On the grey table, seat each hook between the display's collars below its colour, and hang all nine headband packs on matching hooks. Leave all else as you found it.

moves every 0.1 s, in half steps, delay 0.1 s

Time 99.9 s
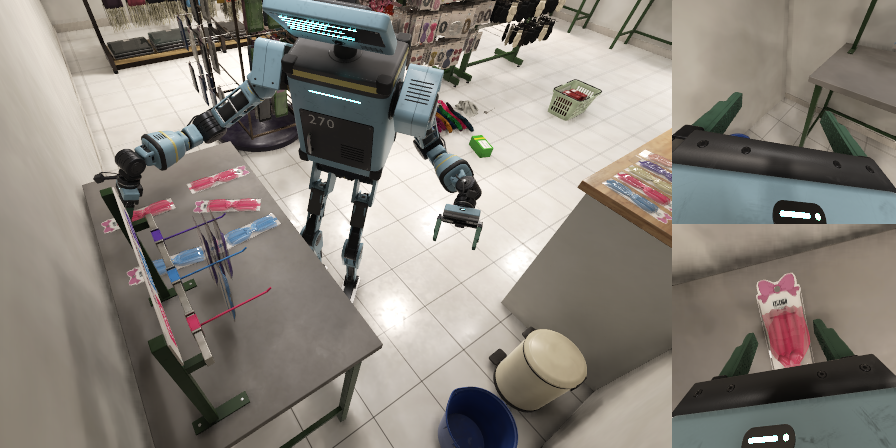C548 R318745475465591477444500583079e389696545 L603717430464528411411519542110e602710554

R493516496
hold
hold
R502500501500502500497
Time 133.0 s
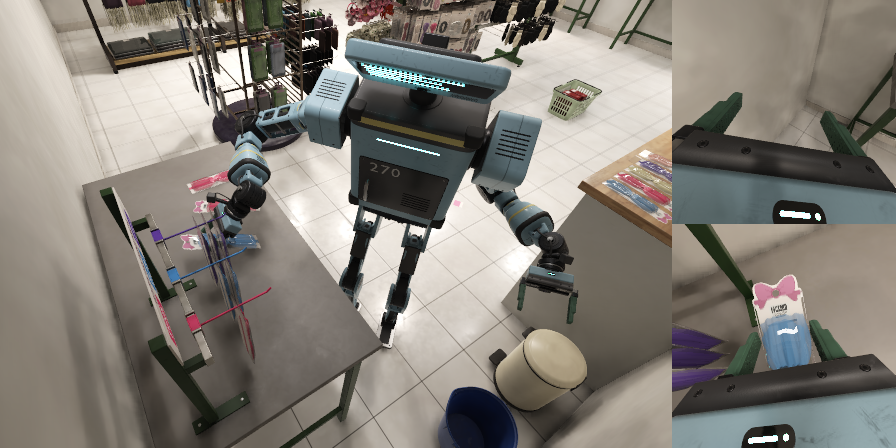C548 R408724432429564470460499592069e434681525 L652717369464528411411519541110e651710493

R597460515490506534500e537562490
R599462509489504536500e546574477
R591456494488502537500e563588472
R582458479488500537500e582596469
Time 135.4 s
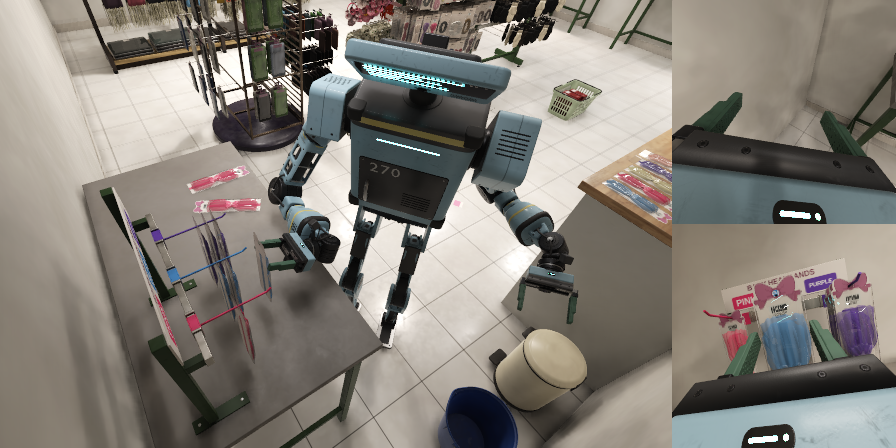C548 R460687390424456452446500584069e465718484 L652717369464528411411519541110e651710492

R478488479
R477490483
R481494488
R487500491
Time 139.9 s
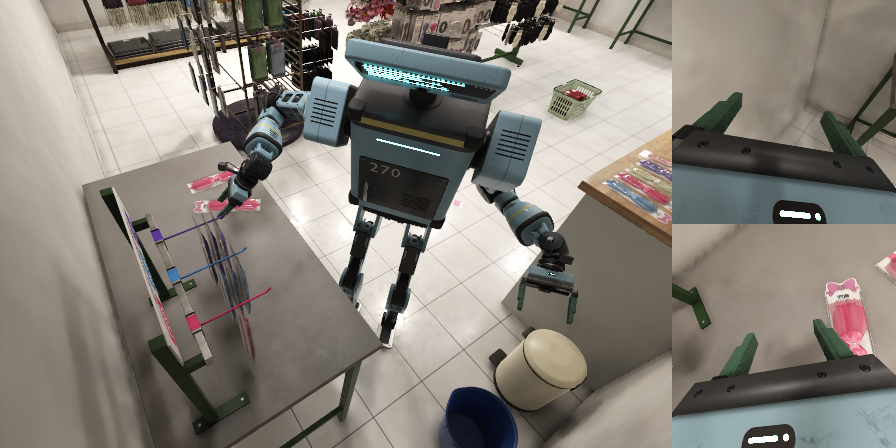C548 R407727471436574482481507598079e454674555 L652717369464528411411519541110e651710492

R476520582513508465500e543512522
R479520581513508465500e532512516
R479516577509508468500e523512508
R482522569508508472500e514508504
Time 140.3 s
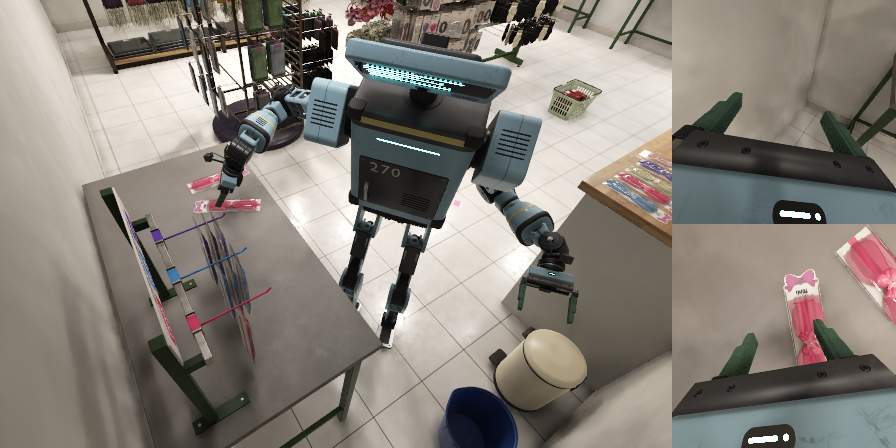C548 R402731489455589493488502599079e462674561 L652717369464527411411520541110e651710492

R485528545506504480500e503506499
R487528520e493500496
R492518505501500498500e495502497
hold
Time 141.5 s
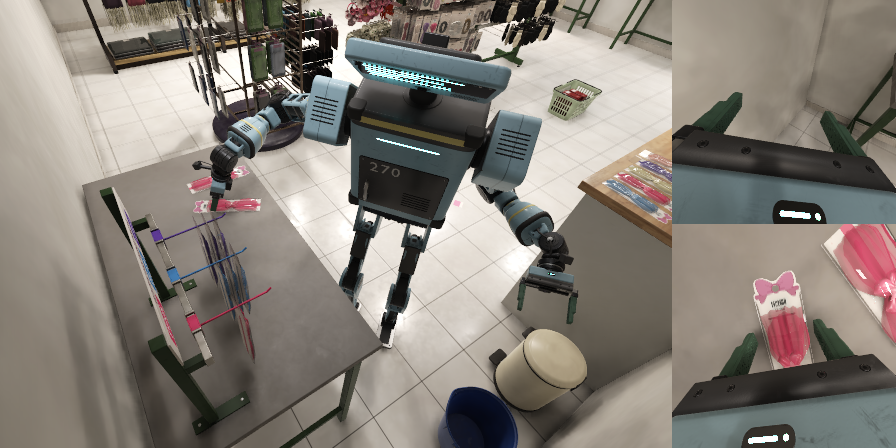C548 R393747496466594498491499600079e459678557 L652717369464528411411519541110e651709492

R493520500
hold
hold
R500500500500500500497
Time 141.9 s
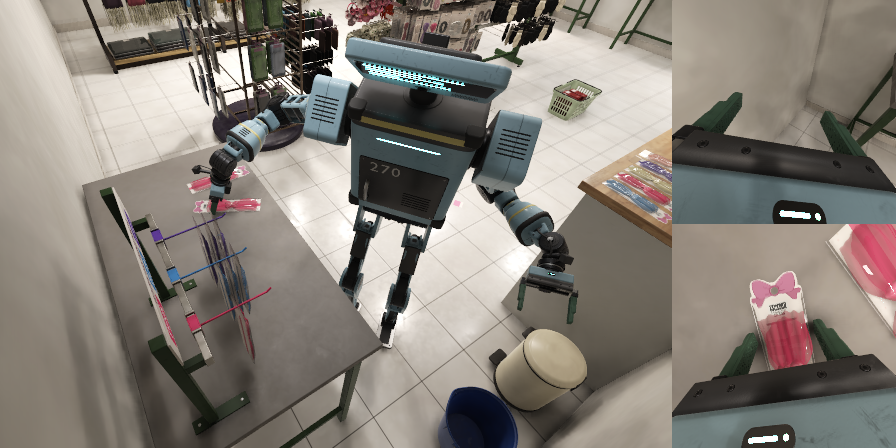C548 R392750496466594497491499600078e458679555 L652717369464528411411519541110e651709492

hold
R500500500500500500497
hold
R500500500500500500497
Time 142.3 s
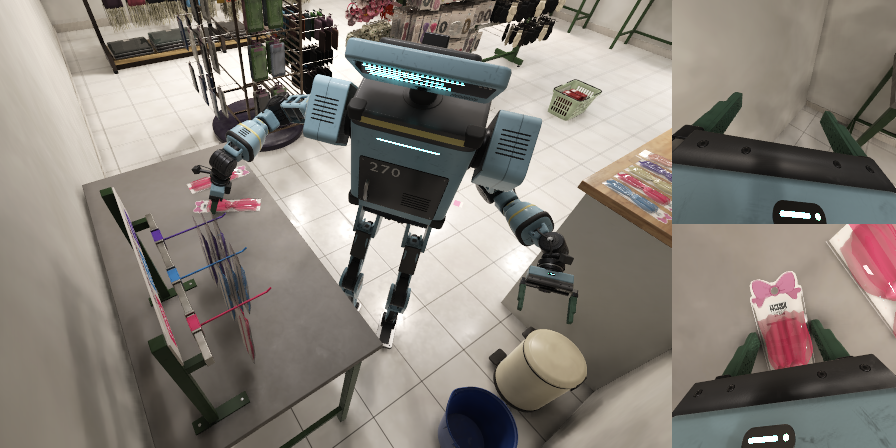C548 R392750496466594497490500600072e458679555 L652717369464528411411519541110e651709492

hold
R500500500500500500497
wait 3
R500480500
R502458494499500502500
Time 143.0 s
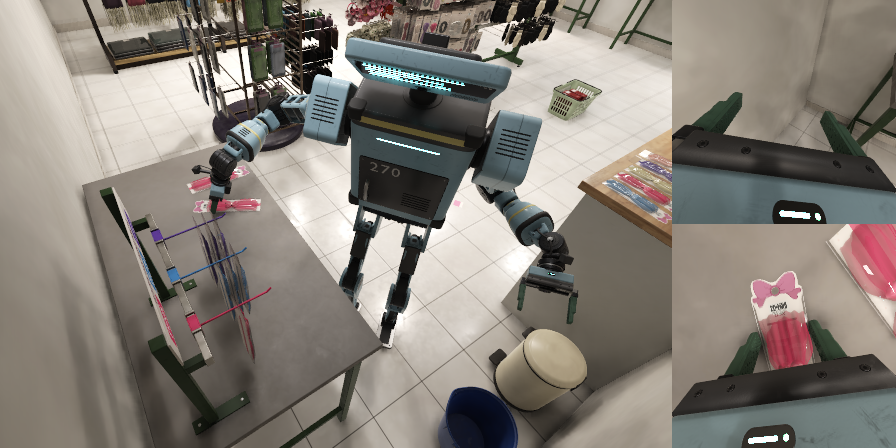C548 R392750496466594497490500600068e458679555 L652717369464528411411519541110e651709492

R512448463498498511500
R524450432497498519500
R531452411495496526500e490520482
R534454403494496527500
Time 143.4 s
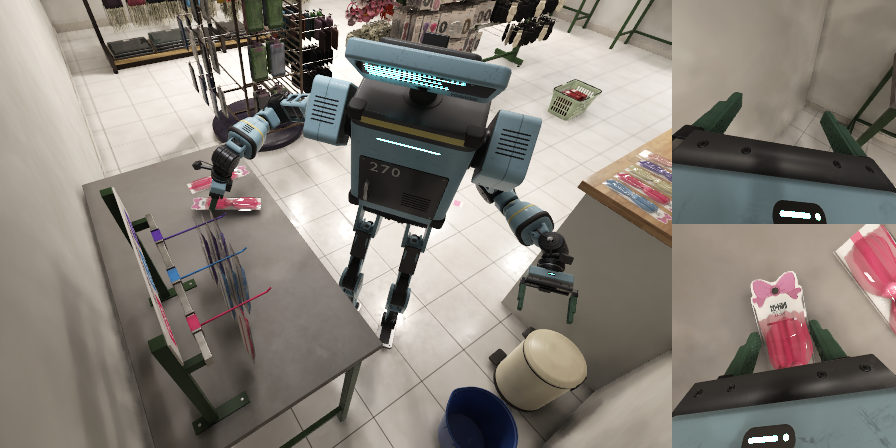C548 R395740488459591496490500599068e458678556 L652717369464528411411520541110e651709492

R536456402494496527500
R539458406493496529500
R547458409492494531500
R553458413494494532500e463522443
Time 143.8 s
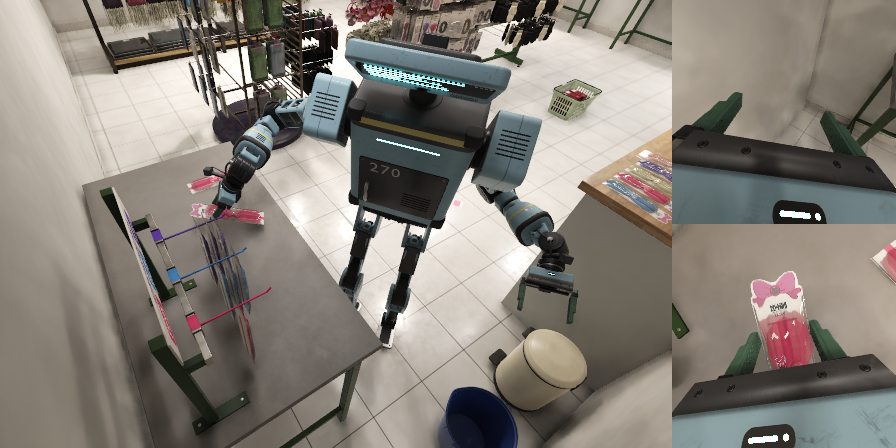C548 R403730467441580491486502599068e452682548 L652717369465528411411520541110e651710492

R560458417493494533500e464526434
R566456423493494533500e469534426
R571460434493494533500e495558426
R574460436492494535500e524582425
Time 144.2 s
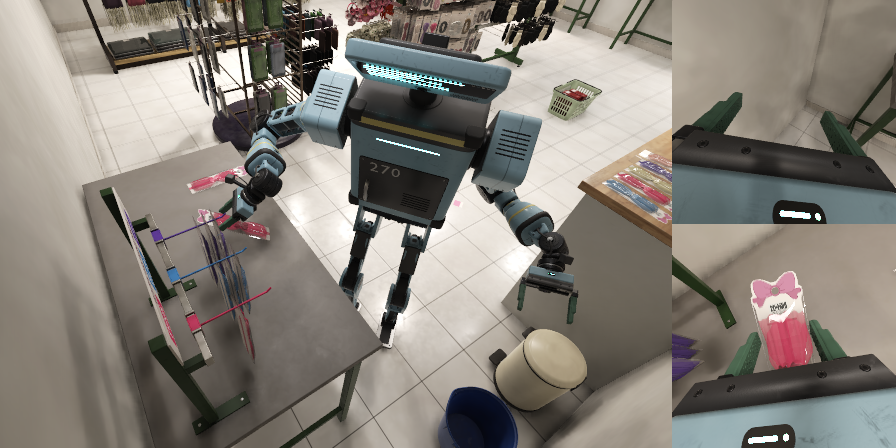C548 R415721450424562484482503598068e444688535 L652717369465528411411519541110e651710492

R580460435492492535500e536584421
R582462431493490533500e556584424
R581466429491488532500e581590433
R583466425490486534500e600586440
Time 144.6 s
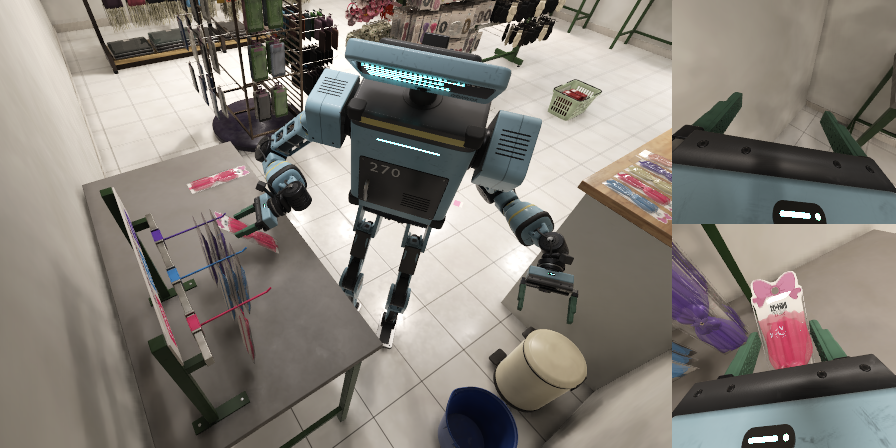C548 R432712436411540477476503597068e452706518 L652717369465528411411520541110e651710492

R581468426490486534500e601568450
R578468422488484533500e576544449
R576472418489482531500
R574474414489482529500
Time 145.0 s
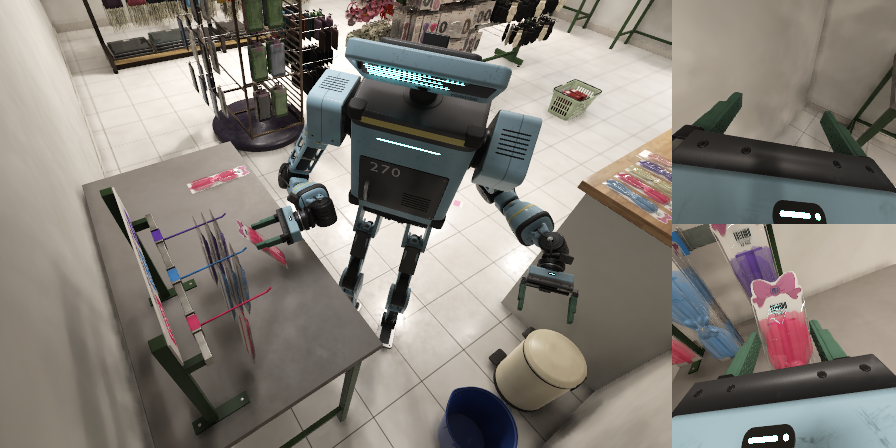C548 R450705419407516466466503594068e471721505 L652717369464528411411520541110e651709492

R567470410487484527500
R562470407488486526500
R556468405489488524500
R551466402489490524500
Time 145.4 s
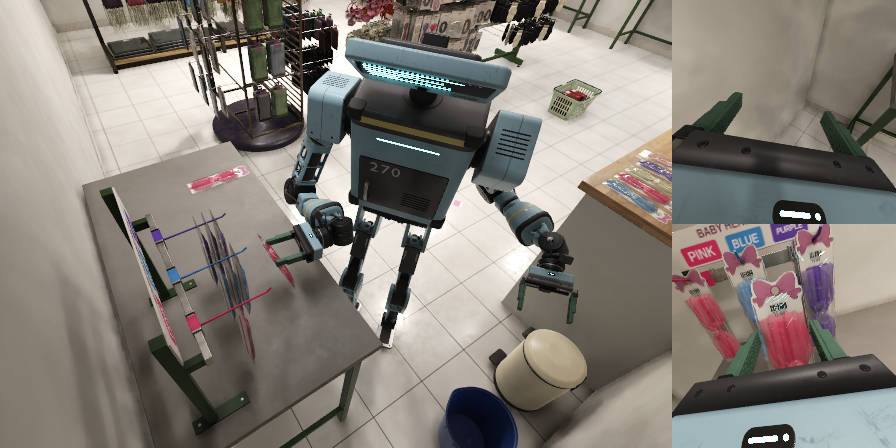C548 R465699400411493456455502589068e478724489 L652717369465528411411519541110e651709492

R545466400490492522500e515488410
R542466401490492520500
R538466403490492520500
R532470409491494518500
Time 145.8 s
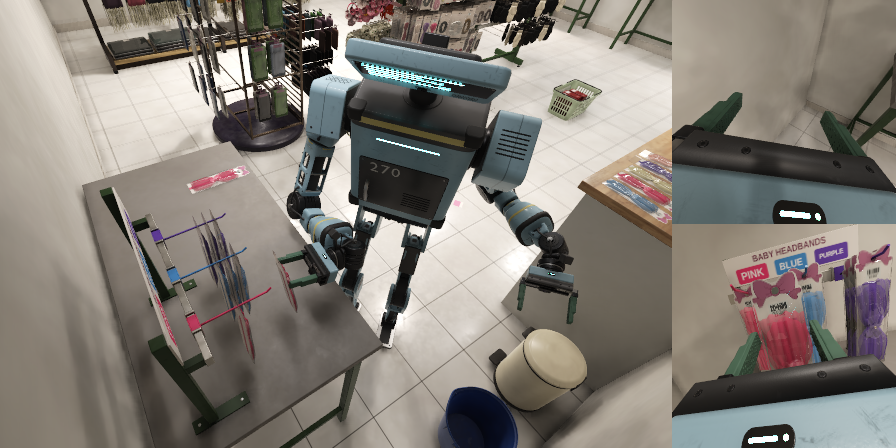C548 R475691379416475452450501587068e482721470 L652717369465528411411519541110e651710492

R514480430494494513500
R495490456497496505500
R489498481
R493500496
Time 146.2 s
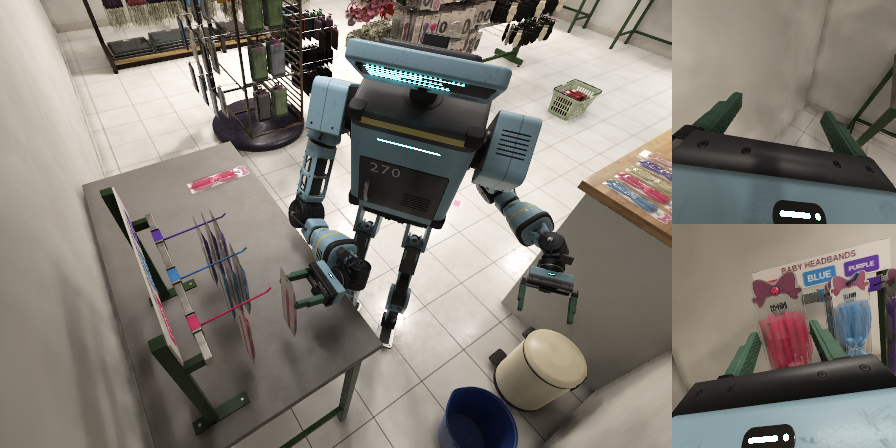C548 R478687363421465450447500585068e485717457 L652717369464528411411519541110e651710492

hold
hold
hold
hold
R490496489
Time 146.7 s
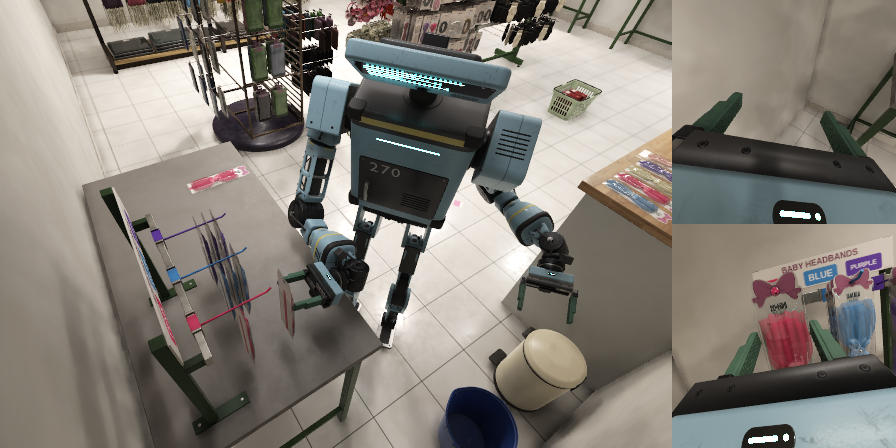C548 R478687363421465450447500585068e484717457 L652717369464528411411519541110e651710492

R481494481
R475492479
R476494485
R481496488
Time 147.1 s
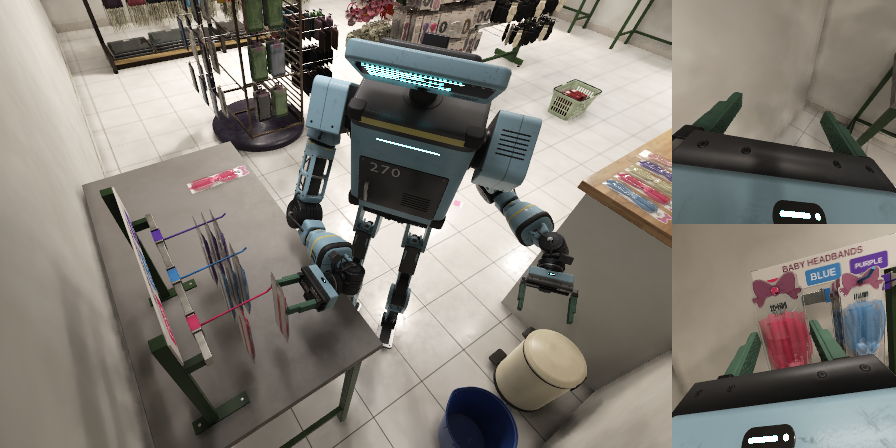C548 R473685359421465450447500585068e483716455 L652717369464528411411519541110e651710492

R487500491
R488502492
R490506494
R490506494
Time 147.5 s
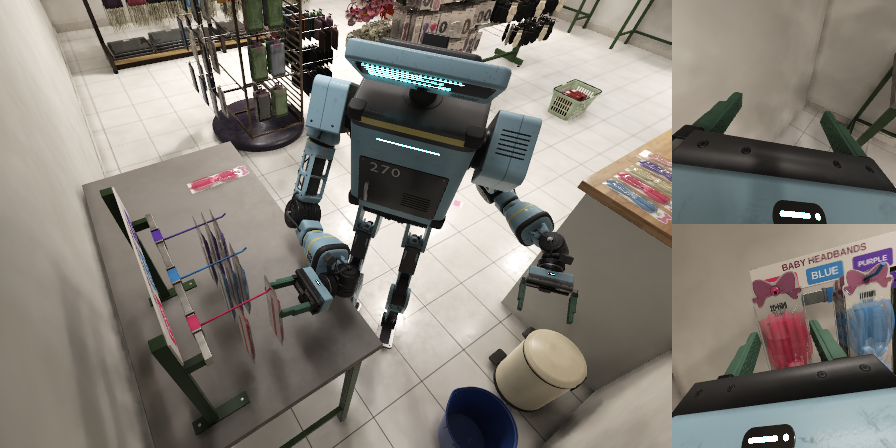C548 R470685357421465450447500585068e482715454 L652717369464528411411519541110e651710492

R490506494
R488506492
R486504489
R474500481
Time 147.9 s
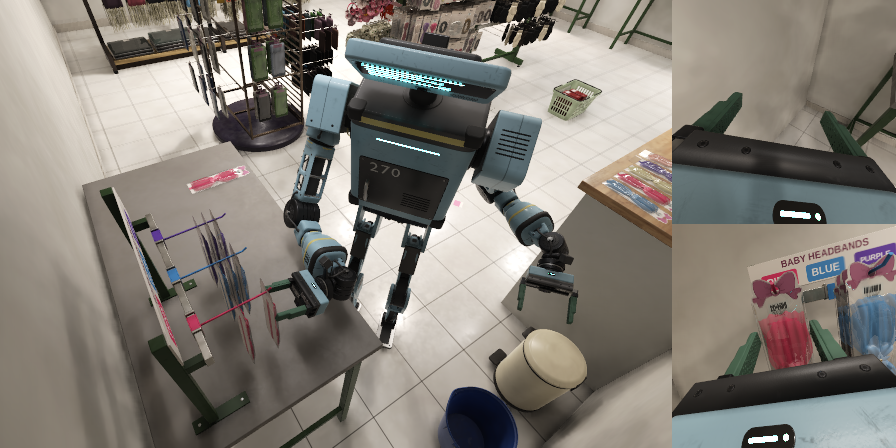C548 R468687356421465450447500585068e481714454 L652717369464528411411519541110e651710492

R463502476
R463502476
R471504482
R485502490500498500500
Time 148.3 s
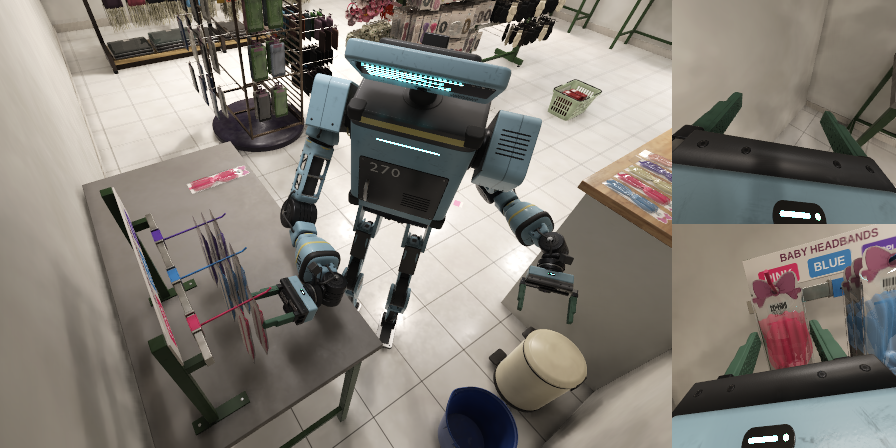C548 R461687351421465450447500585068e479712451 L652717369464528411411519541110e651710492

hold
hold
hold
hold
R500500500500500500511
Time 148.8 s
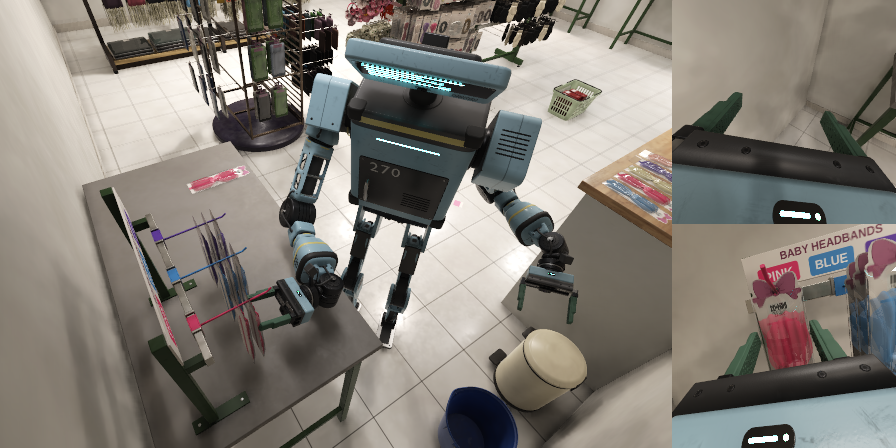C548 R460687350421465449446500584068e478712451 L652717369464528411411519541110e651710492

hold
hold
hold
R508500505
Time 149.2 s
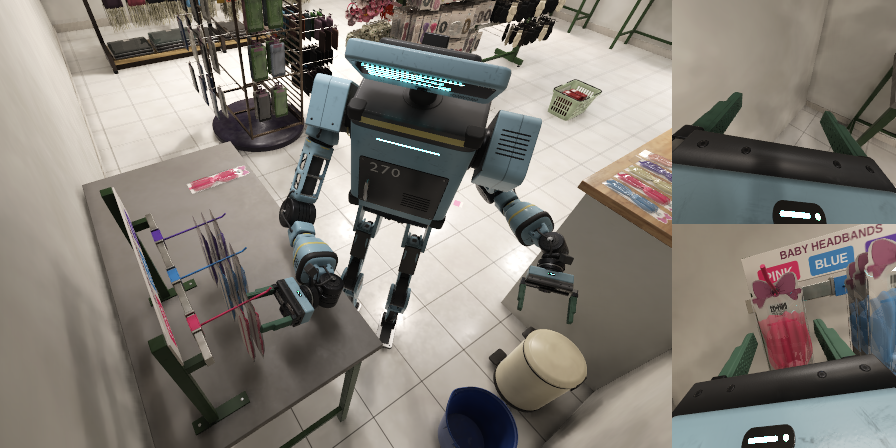C548 R460687350421465449446500584079e478712451 L652717369464528411411519541110e651710492

R525500516
R535500534497502498500e509512515
R532500558493508493500e511518524
R515502574487514487500
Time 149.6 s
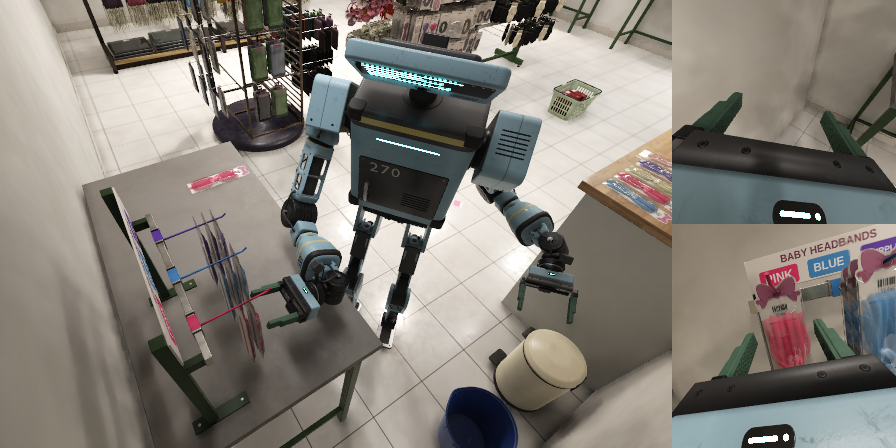C548 R464687354421465450446501584079e479713453 L652717369464528411411519541110e651710492

R492504580481518481500
R474502581478522479500
R465504577477522480500
R462504578474524481500
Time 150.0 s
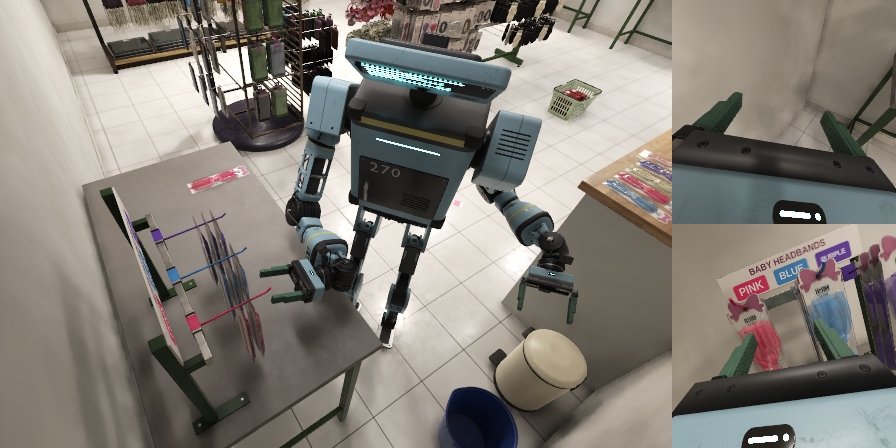C548 R464688371411470464458518589079e482718460 L652717369464528411411519541110e651710492

R462504578473524483500
R465504577473522483500
R463504576475522484500e529518533
R462504578476524482500e551522535
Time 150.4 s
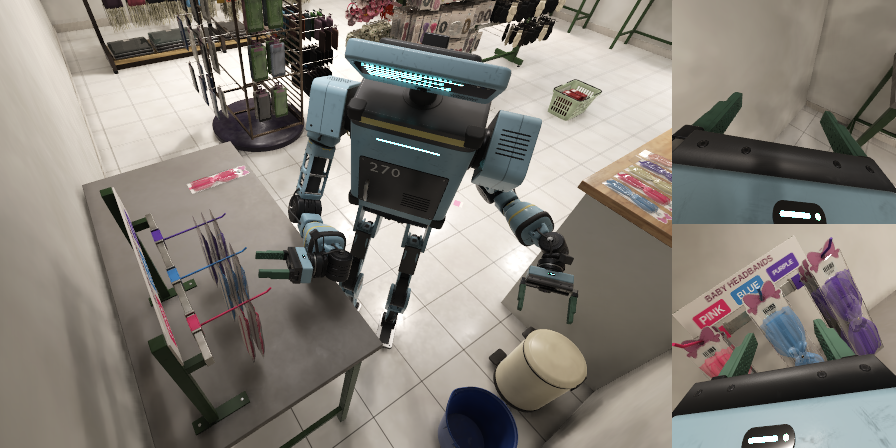C548 R456689388404478485477540589079e483720466 L652717369464528411411519541110e651710492

R463506576476524482500e547518530
R462506578475522484500e544514528
R461506580475522484500e543512525
R461506580476524482500e546508520
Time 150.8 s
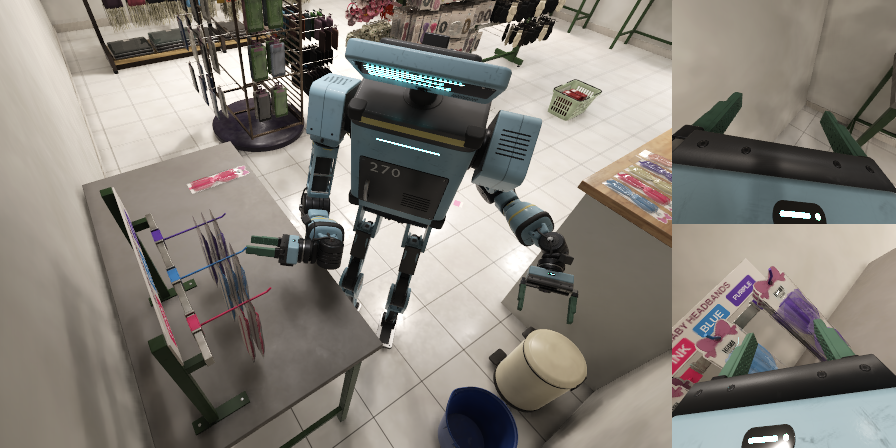C548 R448690404401489504497558582079e493725473 L652717369464528411411519541110e651710492

R462506578476524482500e536504514
R462506578476524482500e523504512
R459508578476522482500e529502507
R459506578474522481500e534500503
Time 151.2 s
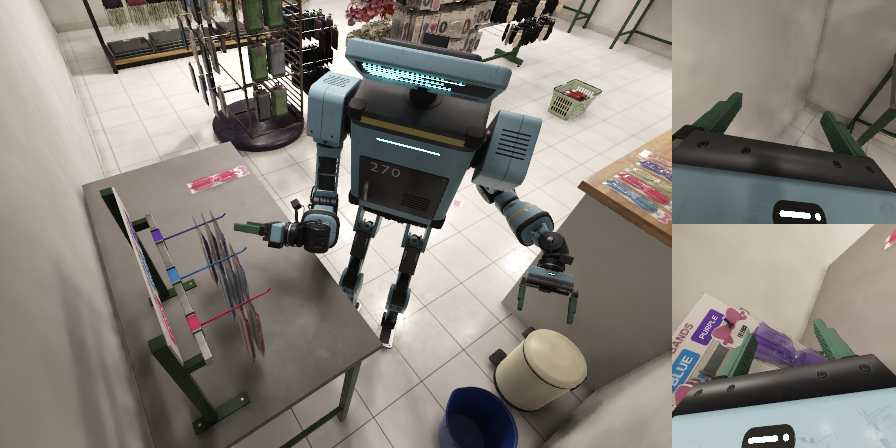C548 R440691422403505522519570568079e500726477 L652717369464528411411519541110e651710492

R460508577476522482500e520500499
R460508577476522482500e504500498
R461510575477522480500
R463508576474520481500
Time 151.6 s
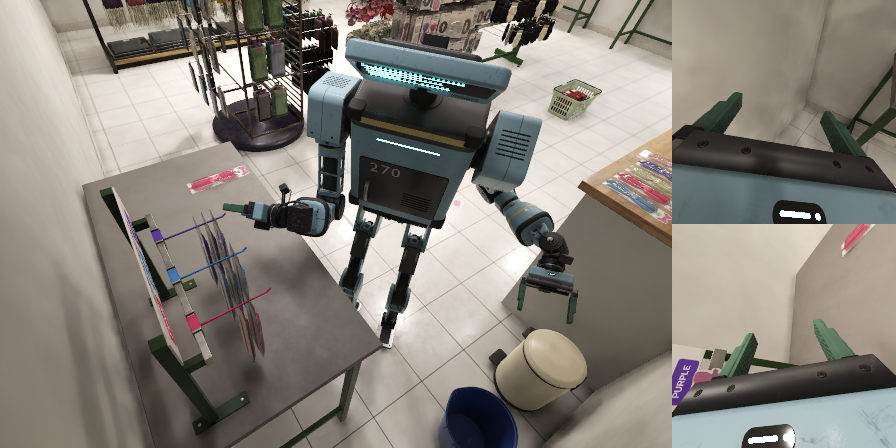C548 R431693439409523535539578549079e505726478 L652718369464528411411519541110e651710493

R464512574476520482500
R466512576476522482500e508492472
R468514572477522480500e508490462
R468516572474522481500
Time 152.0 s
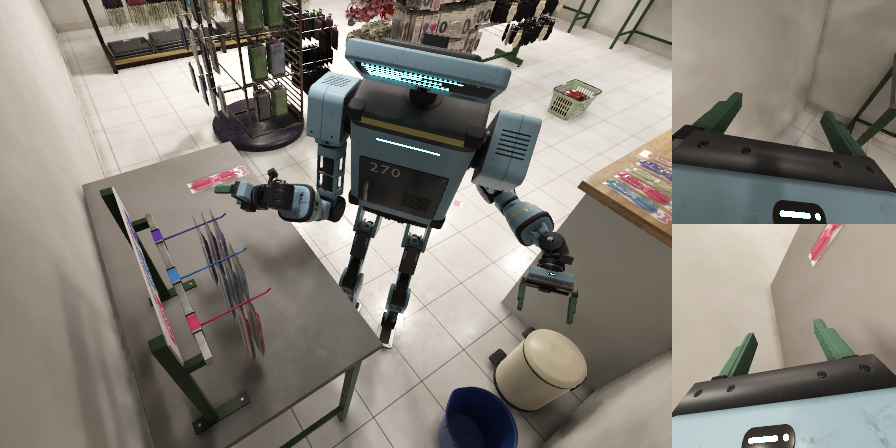C548 R423696456420543542556578527079e505725475 L652717369464528411411520541110e651710492

R468518572475520484500
R471518572475520484500e472492470
R472518570473520483500e474484455
R474520567473520483500e470480447
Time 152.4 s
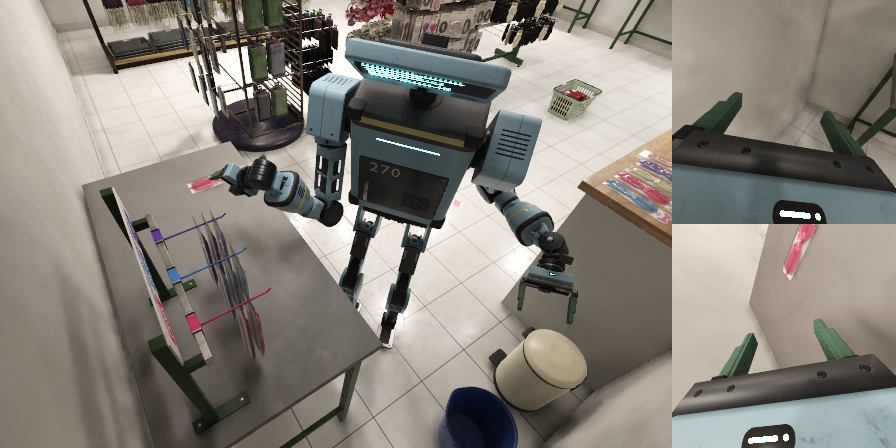C548 R416700472434561543568573502079e500724468 L652717369464528411411519541110e651710492

R475520569474520486500e465474444
R475524572474522486500e456466436
R476524575474522486500e444454428
R478528576475522484500e430444431
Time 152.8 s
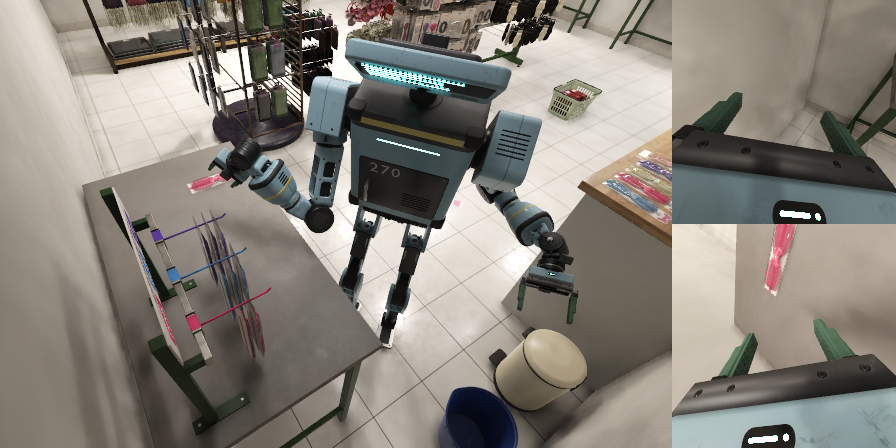C548 R411704487448577538575562477079e492718456 L652717369464528411411519541110e651710492

R479532577476522485500e415442448
R480532580476522485500e405444470
R482536584475522484500e396446493
R487536584474522486500e393440508
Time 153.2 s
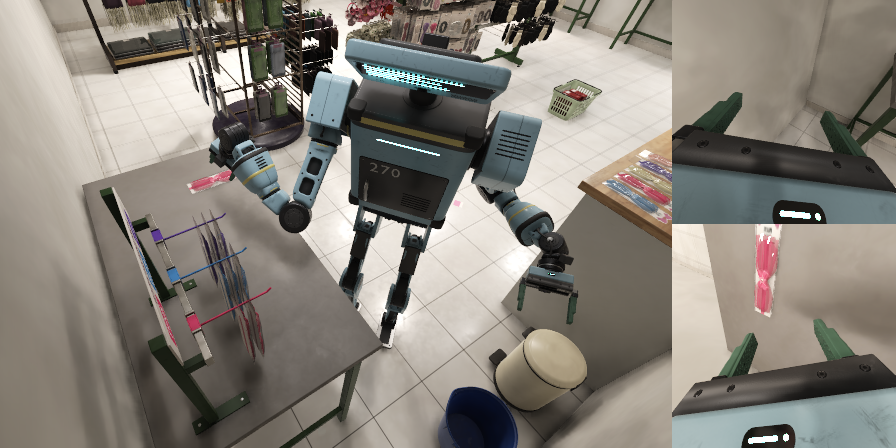C548 R407712504463589529576546454079e475706445 L652718369464528411411519541110e651710493

R489538583474522486500e393438519
R492538580473520487500e396444540
R492540580470520488500e400444557
R490542579469518492500e407446571
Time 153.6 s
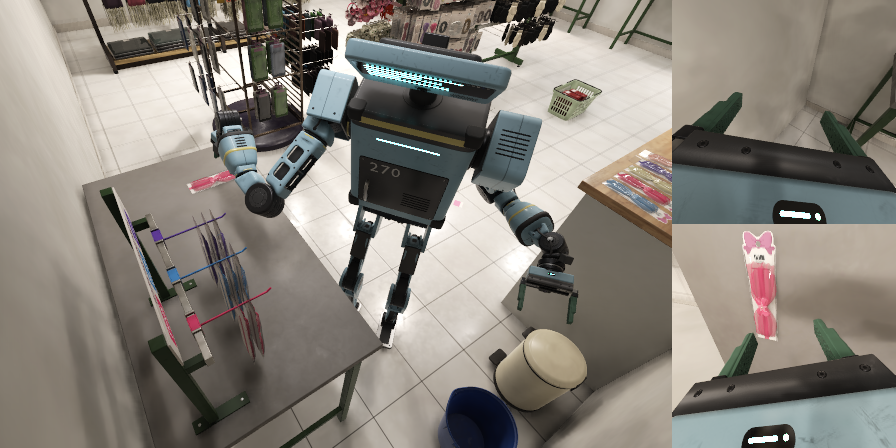C548 R404720521477596513571526435079e451694450 L652717369464528411411519542110e651710492

R490540575469518497500e423458584
R491538570470518502500
R488536566472518506500
R489536550480514506500
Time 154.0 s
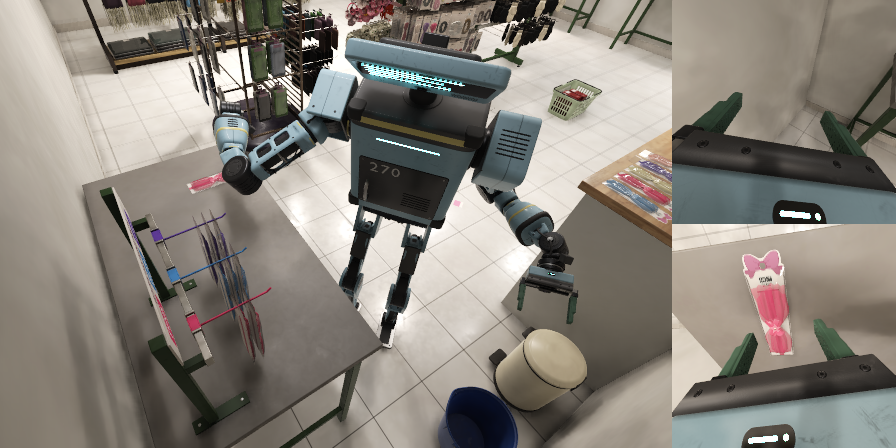C548 R402729537480598492562507421079e434684468 L652717369464528411411519542110e651710492

R489534524490508505500
R491526506496504502500
hold
hold
